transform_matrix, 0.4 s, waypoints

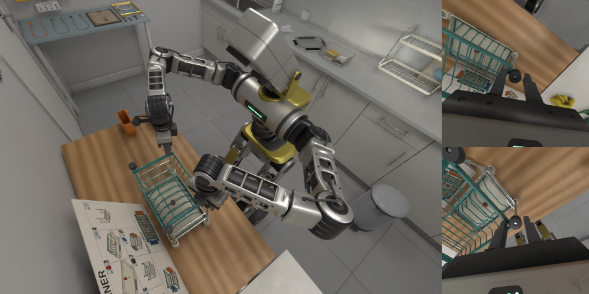R 435 -113 219, 0 0 -100, -42 -91 0, 35. L 436 156 218, -1 0 -100, -29 96 0, 35. Base. Camera 590 359 852, -41 -45 -79, -80 60 7
right matrix: 0.906 -0.424 0.001 0.435 -0.424 -0.906 0.001 -0.113 0.001 -0.001 -1.000 0.219; gripper: 0.035
left matrix: -0.958 -0.286 -0.005 0.436 -0.286 0.958 -0.002 0.156 0.006 -0.001 -1.000 0.218; gripper: 0.035
base: 0.000 0.000 0.000

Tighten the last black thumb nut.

right matrix: 0.932 0.363 0.000 0.435 0.363 -0.932 0.002 -0.113 0.000 -0.002 -1.000 0.219
left matrix: -0.492 -0.871 0.000 0.436 -0.871 0.492 -0.005 0.156 0.004 -0.002 -1.000 0.218
